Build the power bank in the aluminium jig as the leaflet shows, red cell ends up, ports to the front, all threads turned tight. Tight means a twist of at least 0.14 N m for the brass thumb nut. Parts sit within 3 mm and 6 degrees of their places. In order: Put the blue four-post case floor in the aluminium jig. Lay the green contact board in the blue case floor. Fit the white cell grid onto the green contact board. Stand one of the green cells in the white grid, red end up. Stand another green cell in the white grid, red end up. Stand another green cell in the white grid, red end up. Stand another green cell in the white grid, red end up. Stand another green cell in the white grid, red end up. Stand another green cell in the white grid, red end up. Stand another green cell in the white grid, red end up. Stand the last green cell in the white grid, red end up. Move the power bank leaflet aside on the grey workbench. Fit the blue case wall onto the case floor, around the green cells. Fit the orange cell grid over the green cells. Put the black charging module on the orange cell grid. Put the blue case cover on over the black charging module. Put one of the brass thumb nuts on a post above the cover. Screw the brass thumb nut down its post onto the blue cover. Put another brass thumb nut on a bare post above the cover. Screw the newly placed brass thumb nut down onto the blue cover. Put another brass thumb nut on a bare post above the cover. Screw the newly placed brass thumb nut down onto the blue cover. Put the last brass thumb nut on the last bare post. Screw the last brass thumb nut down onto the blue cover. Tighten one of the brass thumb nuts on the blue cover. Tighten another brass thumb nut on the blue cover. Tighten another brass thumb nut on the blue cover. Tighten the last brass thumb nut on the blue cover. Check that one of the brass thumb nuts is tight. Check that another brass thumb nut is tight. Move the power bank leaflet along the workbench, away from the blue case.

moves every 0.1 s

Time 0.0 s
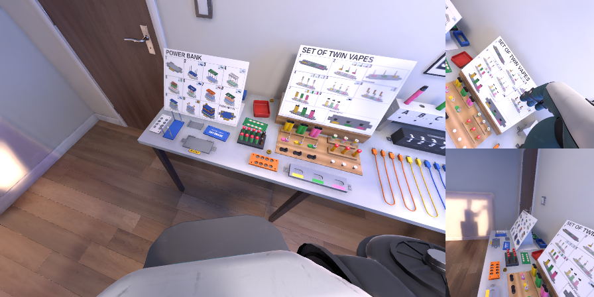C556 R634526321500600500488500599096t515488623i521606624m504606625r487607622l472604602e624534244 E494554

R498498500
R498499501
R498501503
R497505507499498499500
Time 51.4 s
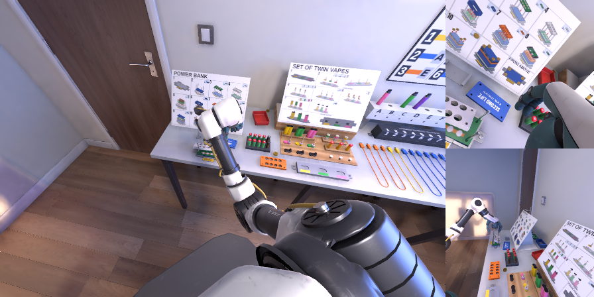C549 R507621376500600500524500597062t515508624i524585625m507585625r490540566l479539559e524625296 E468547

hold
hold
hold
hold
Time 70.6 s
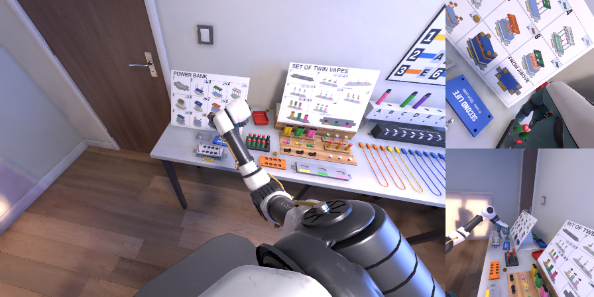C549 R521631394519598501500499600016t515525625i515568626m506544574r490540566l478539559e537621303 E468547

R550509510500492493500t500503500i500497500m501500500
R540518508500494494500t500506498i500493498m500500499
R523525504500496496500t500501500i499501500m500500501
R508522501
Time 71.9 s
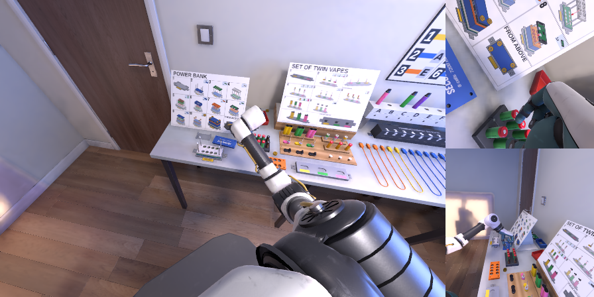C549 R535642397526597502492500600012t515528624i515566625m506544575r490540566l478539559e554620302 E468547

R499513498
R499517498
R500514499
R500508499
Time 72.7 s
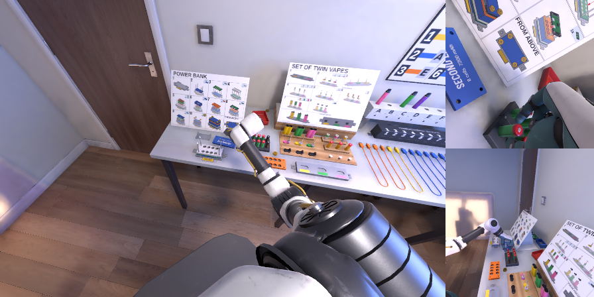C549 R535649397526597502492500600011t515528624i515565625m506544575r490540566l478539559e553622299 E468547

Rt500505500i500496500
Rt500505500i500496500
Rt500504500i500496500
Rt500501500i500499500
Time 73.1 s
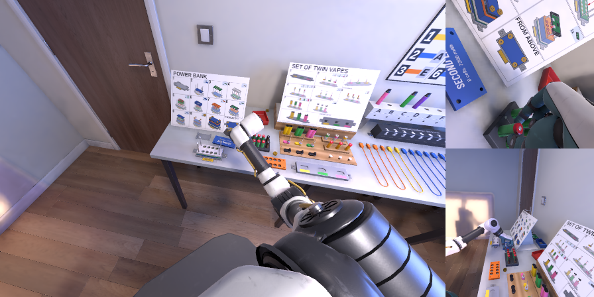C549 R535649397526597502492500600004t515533625i515561626m506544575r490540566l478539559e553622299 E468547

Rt501504498i501495498m500500499
Rt501509497i502491497m500500497r500500498l501500498
Rt501512496i502489496r500500497
Rm500500497l501500497
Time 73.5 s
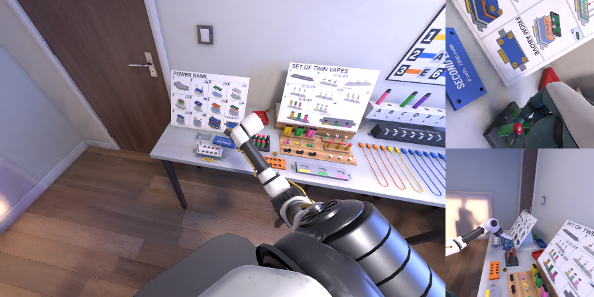C549 R535649397526597502492500600003t515534624i516560625m506544572r490540564l479539558e553622299 E468547

Rm500500497r500500497
Rm500500497r500500497l501500498
Rm500500497l500500498
Rm500500497r500500497l500500498
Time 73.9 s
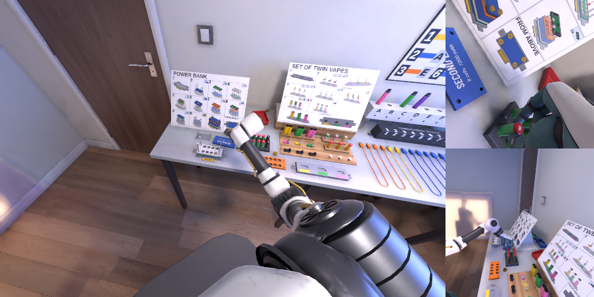C549 R535649397526597502492500600003t515534624i516560625m506544569r490540561l479539555e553622299 E468547

R500490499
R500476499m500500497r500501497l500501498
R497461499
R492451498m500500497l500501498
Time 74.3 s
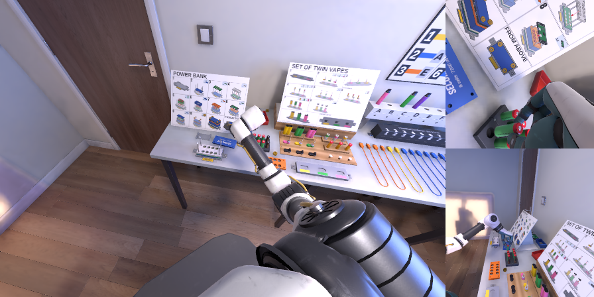C549 R535641397526597502492500600003t515534624i516560625m506544566r490540558l479540553e554620301 E468547

R482450495500501500500
R471456492m500501498r499501499l500501499
R461468489499501500500
R453478487500502500500
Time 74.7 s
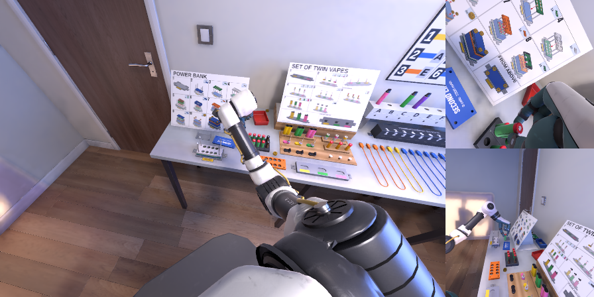C549 R522623393525597502494500600003t515534624i516560625m506545563r490541557l478541551e541619307 E468547

R449489486r500502499
R449495486500502499500
R450501486
R452509487500501500500
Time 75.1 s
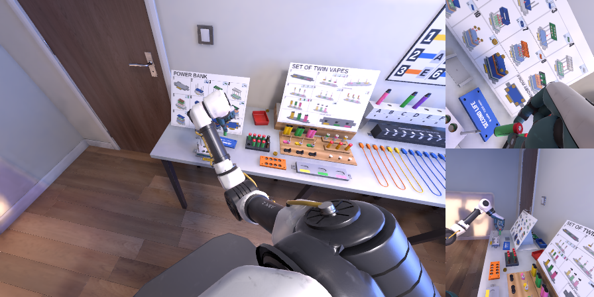C549 R501623388526596501496500600003t515534624i516560625m506545563r490543556l478541551e517619303 E468547

R463522489500501500500
R481537494
R494544497
R500539498
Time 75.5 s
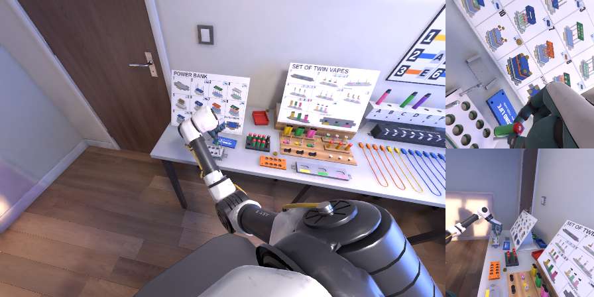C549 R494638386526596501497500600003t515534624i516560625m506545563r490543556l478541551e510622295 E468547

R500524498
R499509499
R499501499
hold
hold
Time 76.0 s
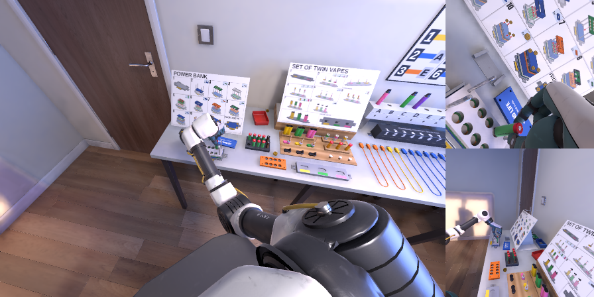C549 R494643386526597501497500600003t515534624i516560625m506545563r490543556l478541551e511623293 E468547

hold
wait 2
R500498498501500500500
R500498498502500500500
R500499498502500500500
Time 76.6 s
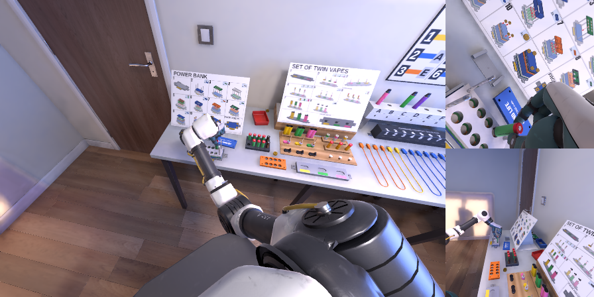C549 R494642386526597503497498600003t515534624i516560625m506545563r490543556l478541551e512624292 E468547

R500499497502500499500
R500499497503500499500t502511497
R500499497
R500501498
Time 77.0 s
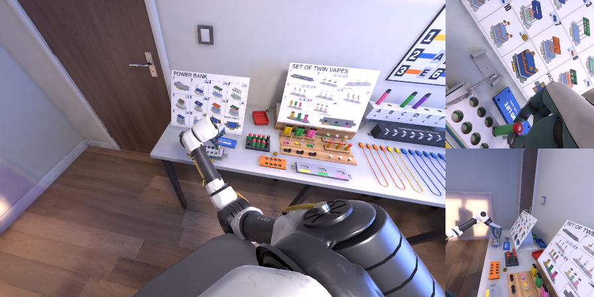C549 R494643386527596505497495600003t516534624i516560625m506545563r490543556l478541551e512625290 E468547

R499503499501500500500
R499505499
R500505498
R500504498
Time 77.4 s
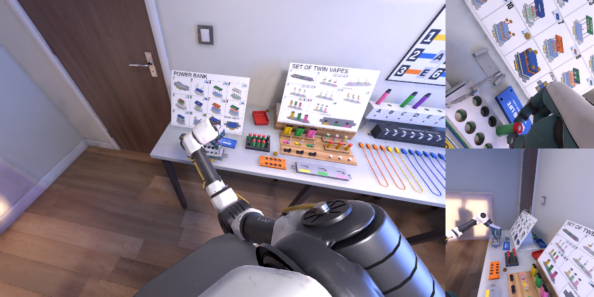C549 R494645386527596506497495600003t516534624i516560625m506545563r490543556l478541551e512625289 E468547

R500502499
hold
hold
Rt501509497i501492497
Rt500504499i500496499
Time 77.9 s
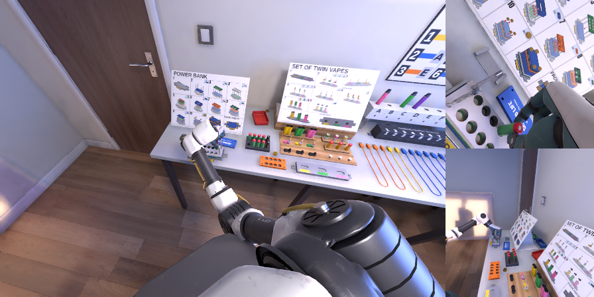C549 R494646386527596506497495600003t516534624i516560625m506545563r490543556l478541551e512625289 E468547

Rt500499500i500501500
Rt500497500i500503500
hold
hold
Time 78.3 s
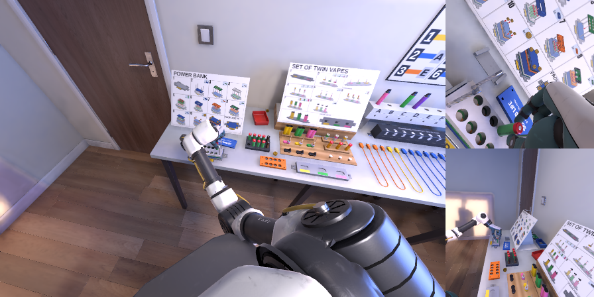C549 R494646386527596506497495600007t516532624i516563625m506545563r490543556l478541551e512625289 E468547

R500497499t500496500i500502500m500500502r500499502l500499502
R500485498m500501504r500497503l500499504
R500469499i499502500m500500505r500498506l500499503
R510461501t499499500m500498508r500499504l501499505
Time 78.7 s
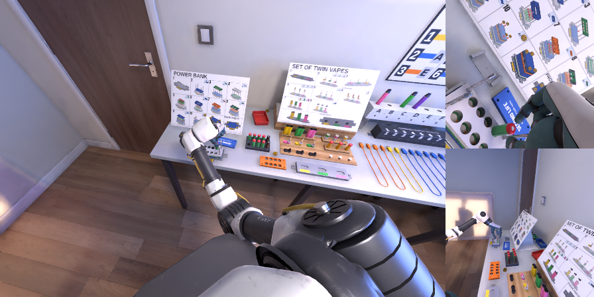C549 R494643386527596506497495600011t516529624i516565625m506545566r490541558l478540554e511625291 E468547

R525462504499499500500m500497505l501499504
R541474508m500499504r500500502l501499504
R551487510498499500500m500500502r500500502
R556496511498499500500r500500502
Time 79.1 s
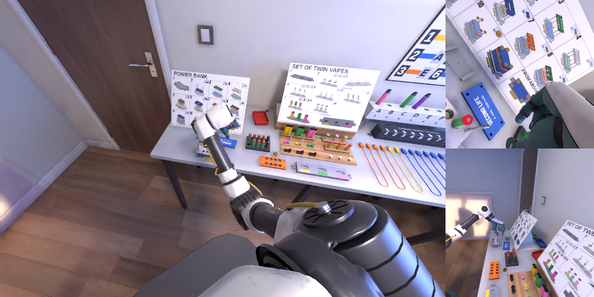C549 R509630389527596505495496600011t515528624i515566625m507543572r490540563l479539559e524623299 E468547

R556498511498498500500m500501502r500500502
R556498511498498501500r500500502
R555499510r500500502
R545512508499499500500
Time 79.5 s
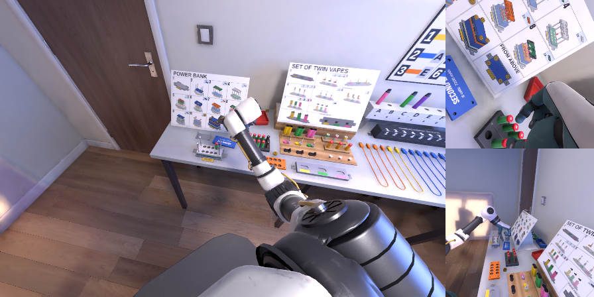C549 R529630393526597503493499600012t515528624i515566625m507544574r490540565l479539559e552619303 E468547

R533528505499499500500
R517535502
R506531500
R499524499
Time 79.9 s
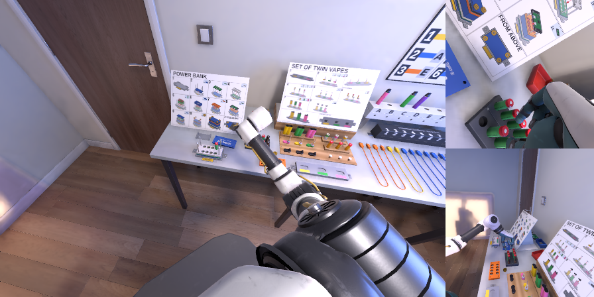C549 R541643396526597502492500600012t515528624i515566625m507544574r490540566l479539559e561618300 E468547

R499519499
R499511499
R500504499
hold
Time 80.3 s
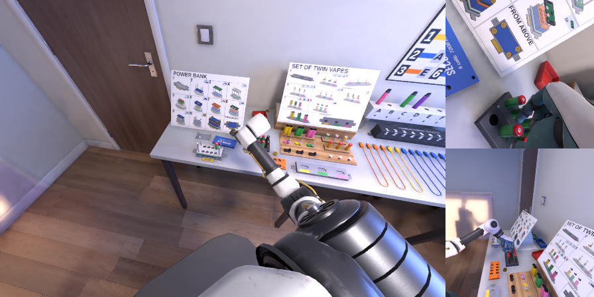C549 R541649396526597502492500600012t515528624i515566625m507544574r490540566l479539559e560620298 E468547

hold
Rt500504500i500497500
hold
Rt500504500i500496500
Rt500504500i500496500
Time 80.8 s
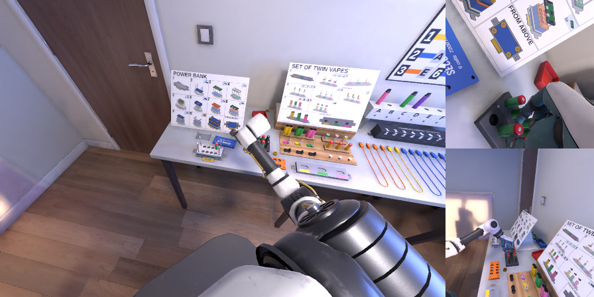C549 R541649396526597502492500600007t515532624i515563625m507544574r490540566l479539559e560620298 E468547

Rt500504500
Rt500504500i500496500
Rt500502499i500497499
Rt501506498i501493498m500500498r500500498l500500498
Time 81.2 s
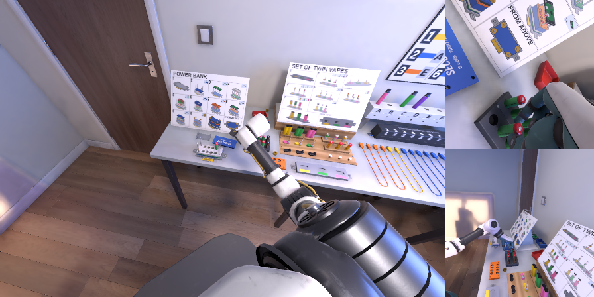C549 R541649396526597502492500600004t515534625i515561626m507544574r490540566l479539559e560620298 E468547

Rt501510496i502489496m500500497r500500497
Ri501490497l501500497
Rt501511497i502490497m500500497r500500497
Rm500500497r500500497l501501497
